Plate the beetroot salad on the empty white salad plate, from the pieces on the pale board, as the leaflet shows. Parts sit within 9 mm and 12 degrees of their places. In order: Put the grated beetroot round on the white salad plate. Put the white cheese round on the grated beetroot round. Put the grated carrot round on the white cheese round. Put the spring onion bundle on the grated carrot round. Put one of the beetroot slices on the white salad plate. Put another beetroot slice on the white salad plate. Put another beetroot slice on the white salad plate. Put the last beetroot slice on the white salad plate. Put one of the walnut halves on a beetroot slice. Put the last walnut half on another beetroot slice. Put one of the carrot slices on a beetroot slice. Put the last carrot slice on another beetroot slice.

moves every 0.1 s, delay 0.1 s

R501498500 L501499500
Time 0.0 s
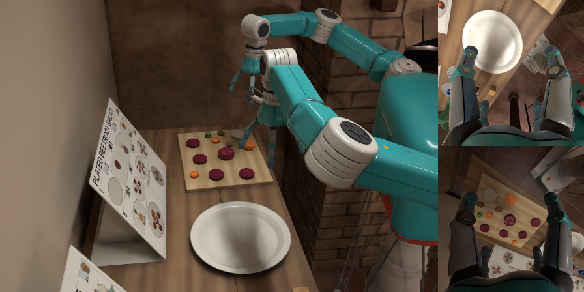C533 R528650566499600500486500401126t500427623i572500623m500572623r428500623e590608603 L533640466499600500513500599126t500573623i573500623m500427623r427500623e552599397

B501500505
B504500517
B508500534
R500499498 L500498498 B511501549
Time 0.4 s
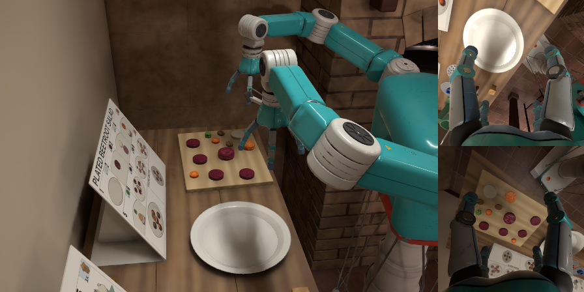C533 R525650563499600500490500401126t500427623i572500623m500572623r428500623e587608602 L533640463499600500510500599126t500573623i573500623m500427623r427500623e553599396

R498500498 L499499498 B513503559
B515505564
R500499499 B515508560
B515510549
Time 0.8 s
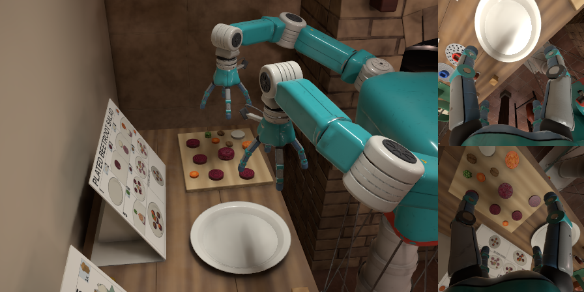C533 R504650538500600500510500401126t500427623i572500623m500572623r428500623e558608591 L532640443499600500489500599126t500573623i573500623m500427623r427500623e565599382

B513513537
B510515524
B506517511
R502498503 L502498502 B503518499
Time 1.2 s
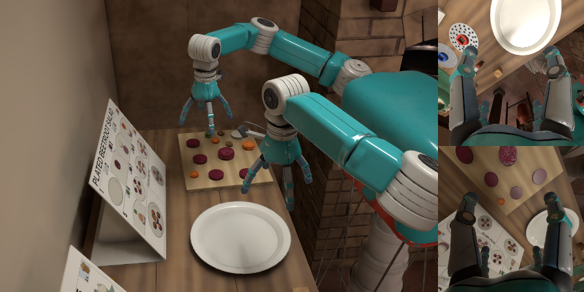C533 R491650520500600500524500403126t500427623i572500623m500572623r428500623e535608578 L532640429499600500476500597126t500573623i573500623m500427623r427500623e576599372

R504497503
hold
hold
hold
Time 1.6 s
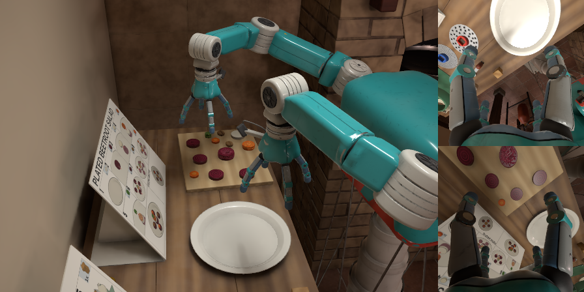C533 R491650521500600500523500403126t500427623i572500623m500572623r428500623e535608578 L532640430499600500477500597126t500573623i573500623m500427623r427500623e575599373

hold
hold
R503501505500504500500t500504500i496500500m500496500r504500500 L505499496 B500500500
R507504511500508500500t500512500i488500500m500488500r512500500 L511498492
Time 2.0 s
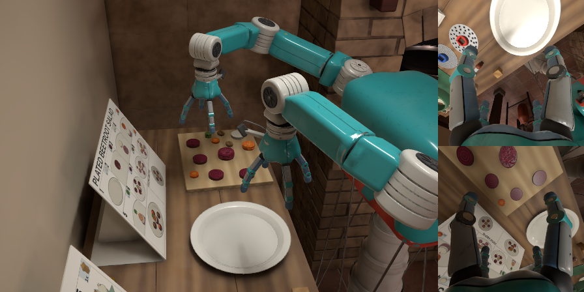C533 R492650522500600500523500403126t500428623i572500623m500572623r428500623e535608578 L532640430499600500477500597126t500573623i573500623m500427623r427500623e575599373

R512506517500511500500 L519497487
R513510522500514500500t500510499i490500499m500490499r510500499 L523499483
R513513524500515500500t500507499i490500499m500490499r510500499 L525499480
R514514524500515500500t500506500i489500500m500489500r511500500 L526498480
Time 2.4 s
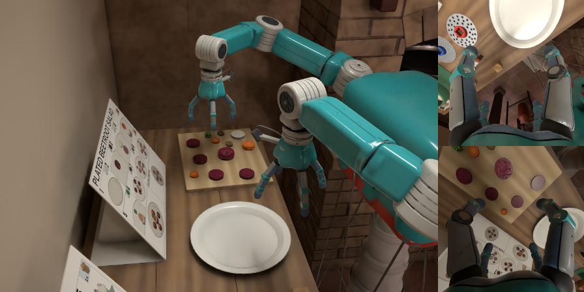C533 R496655530500600500505500400104t500441623i559500623m500559623r441500623e539609586 L540640424499600500477500597126t500573623i573500623m500427623r427500623e580599366

R515514523500515500500t500505500i488500500m500488500r512500500 L526498481
R514515523500515500500t500505500i494500500m500494500r506500500 L525499481
R512517522500515500500t500507500i495500500m500495500r505500500 L525499480
R512519520500514500500t500508500i496500500m500496500r504500500 L526498481
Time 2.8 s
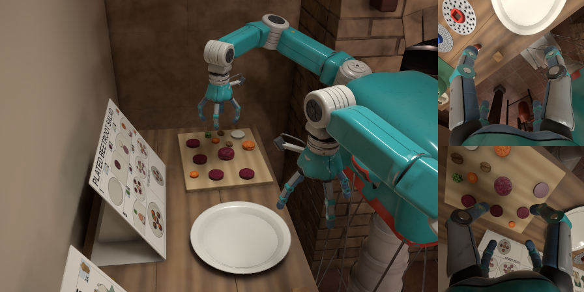C533 R501662540499600500482500402086t500448623i548500623m500548623r452500623e546611596 L551640415499600500476500597126t500573623i573500623m500427623r427500623e589599357

R512521519500514499500t500500501i494500500m500494500r506500500 L526498481
R511522518500515499500t500511499i478500496m500478496r522500496 L525498481
R509523515500515500500t500503500i499500500m500499500r501500500 L525499480
R508525513500515500500t500503500 L525499480
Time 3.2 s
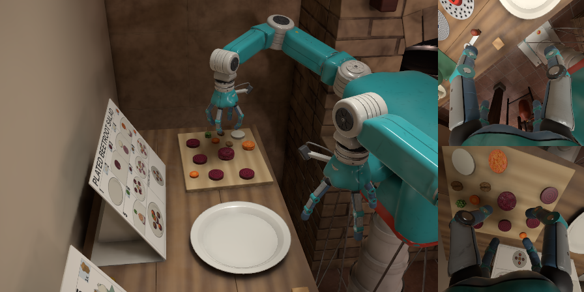C533 R506672548500600500460500408066t500456623i535500622m500535622r465500622e552613602 L562640407499600500477500597126t500573623i573500623m500427623r427500623e601600349

R506526510500514500500 L525498481
R505527507500514500500e502504503 L524498482e533499488
R503521504500511500500 L519499486
R502512502500507500500 L512499491
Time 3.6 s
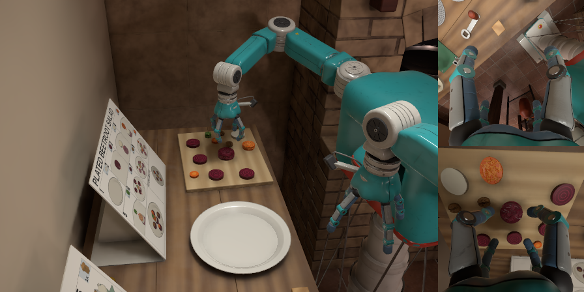C533 R508684552500600500442500419073t500456623i543500623m500543623r457500623e554615605 L573640399498600500476500597126t500573623i573500623m500427623r427500623e615600343

R501506500 L506499496
R500501500500501500500
hold
hold
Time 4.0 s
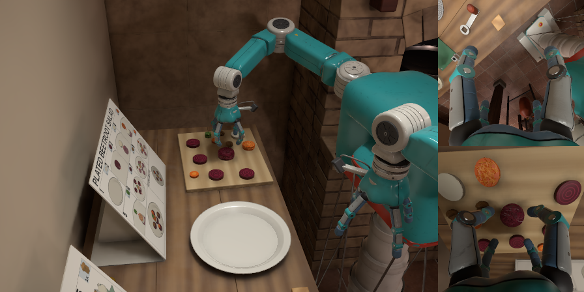C533 R508686552500600500438500422074t500456623i543500623m500543623r457500623e554616605 L575640398499600500477500597126t500573623i573500623m500427623r427500623e619600341

hold
hold
hold
R501498500 L501498500
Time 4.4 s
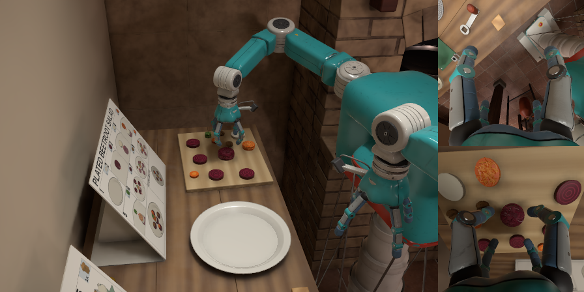C533 R508686552500600500438500422074t500456623i543500623m500543623r457500623e554616605 L575640398499600500476500597126t500573623i573500623m500427623r427500623e619600341

R501497500 L501497500
hold
hold
hold
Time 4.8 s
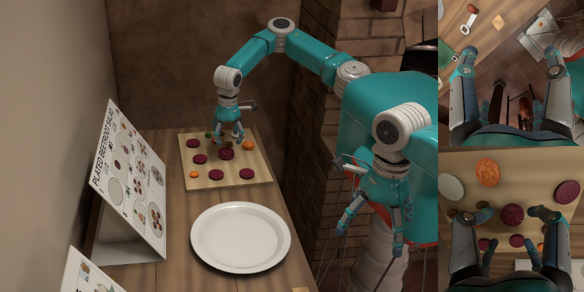C533 R508686552500600500438500421074t500456623i543500623m500543623r457500623e554616605 L575639398499600500476500597126t500573623i573500623m500427623r427500623e619600341

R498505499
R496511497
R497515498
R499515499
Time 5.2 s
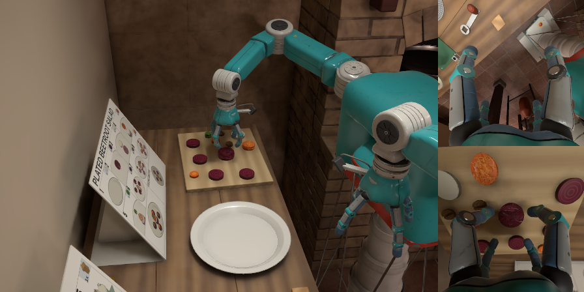C533 R506689551500600500438500421074t500456623i543500623m500543623r457500623e552617605 L575639398499600500476500597126t500573623i573500623m500427623r427500623e619600341

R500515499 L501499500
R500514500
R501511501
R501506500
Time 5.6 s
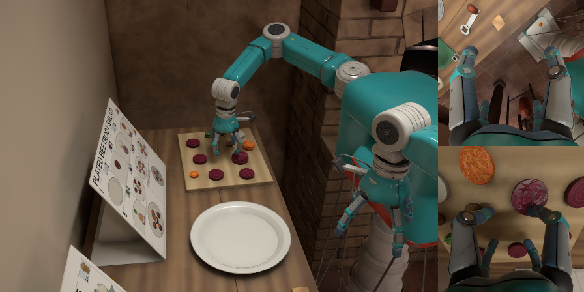C533 R506696551500600500438500422074t500456623i543500623m500543623r457500623e551620604 L575640397499600500476500597126t500573623i573500623m500427623r427500623e619600341

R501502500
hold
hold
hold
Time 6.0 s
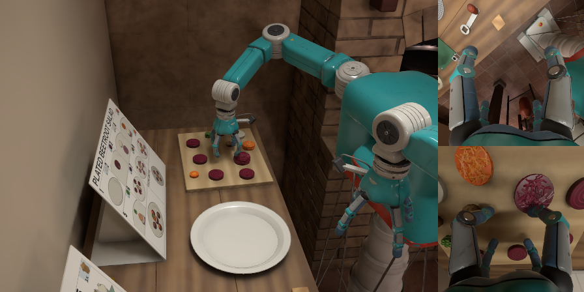C533 R506697551500600500438500421074t500456623i543500623m500543623r457500623e551621604 L575640397499600500476500597126t500573623i573500623m500427623r427500623e619600341

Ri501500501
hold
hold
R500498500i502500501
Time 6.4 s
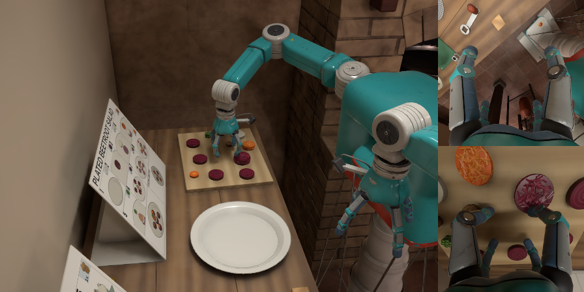C533 R506697551500600500438500421074t500456623i543500623m500543623r457500623e551621604 L575640397499600500476500597126t500573623i573500623m500427623r427500623e619600341

R500496500
R502489500
R504483499i500500499
R512482494i499500499
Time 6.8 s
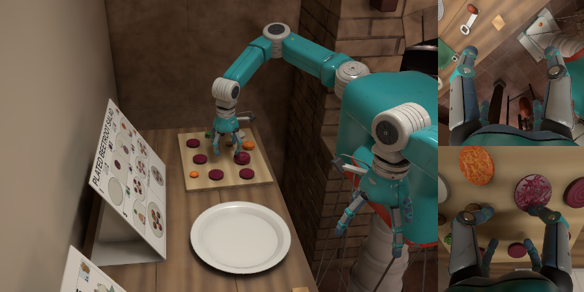C533 R506694551500600500438500421074t500456623i545500624m500543623r457500623e551620604 L575640398499600500476500597126t500573623i573500623m500427623r427500623e619600341

R520485490
R525491487
R526497487
R519501490
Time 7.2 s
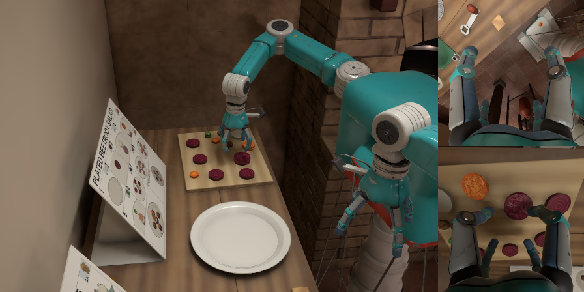C533 R515690546500600500438500421074t500456623i544500623m500543623r457500623e553618605 L575639398499600500476500597126t500573623i573500623m500427623r427500623e619600341

R512503494
R506502498500500500500
hold
hold
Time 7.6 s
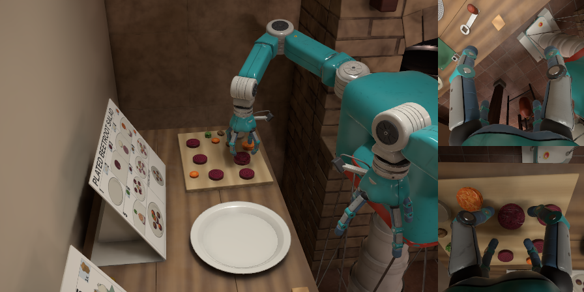C533 R520691544500600500438500421074t500456623i544500623m500543623r457500623e553618605 L575640398499600500476500597126t500573623i573500623m500427623r427500623e619600341

R500499500
hold
hold
R501504500
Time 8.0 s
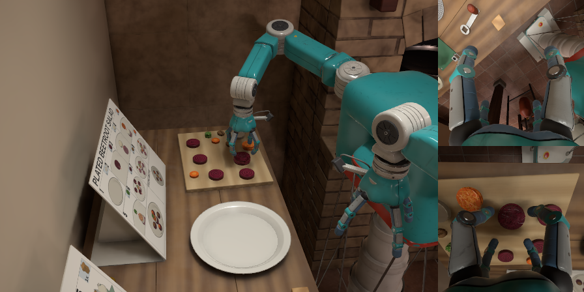C533 R520691544500600500438500422074t500456623i544500623m500543623r457500623e553618605 L575640398499600500476500597126t500573623i573500623m500427623r427500623e619600341

R501509499
R500511499
R500510500
R501508500e498501499
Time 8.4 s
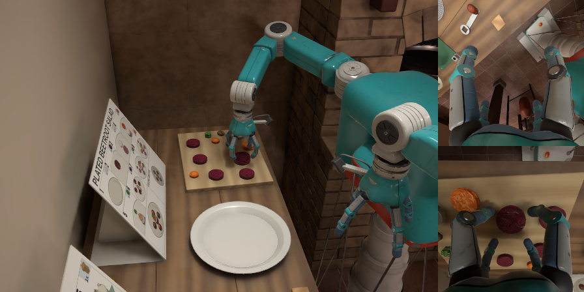C533 R519695544500600500438500422074t500456623i544500623m500543623r457500623e552620605 L575640398499600500476500597126t500573623i573500623m500427623r427500623e619600341

R501506500e497500497
hold
hold
hold
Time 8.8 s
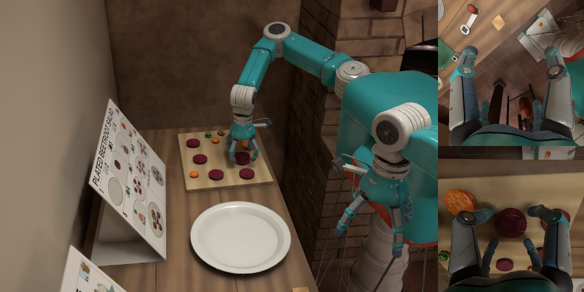C533 R519698544500600500438500421074t500456623i544500623m500543623r457500623e551620604 L575640397499600500476500597126t500573623i573500623m500427623r427500623e619600341

hold
hold
R500504501
R501508501
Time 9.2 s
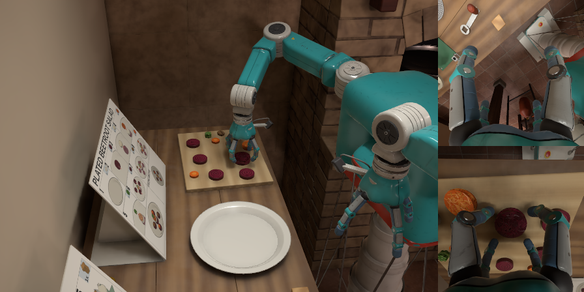C533 R519698544500600500438500421074t500456623i544500623m500543623r457500623e551620604 L575640397499600500476500597126t500573623i573500623m500427623r427500623e619600341

R501510500
R501509500
R500507500
R500505500
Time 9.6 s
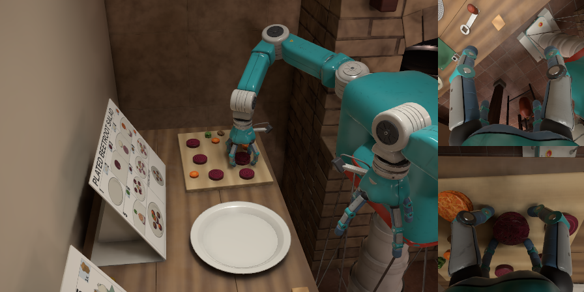C533 R520702544500600500438500421074t500456623i544500623m500543623r457500623e551622604 L575639397499600500476500597126t500573623i573500623m500427623r427500623e619600341

hold
hold
R500502500t500504500i496500501m500496501r504500501
R500499500t500505500i495500501m500495501r505500501
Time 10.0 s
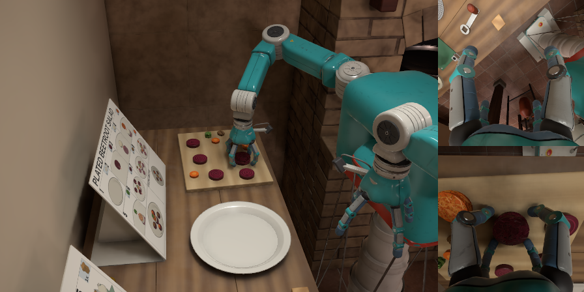C533 R519702544499600500438500421073t500456623i544500623m500543623r457500623e551622604 L575640397499600500476500597126t500573623i573500623m500427623r427500623e619600341

R500497501i495500500
R501497501t500505500i495500500m500495500r505500500
R501497500t500505500i495500500m500495500r505500500
Rt500506500i495500500m500494500r506500500
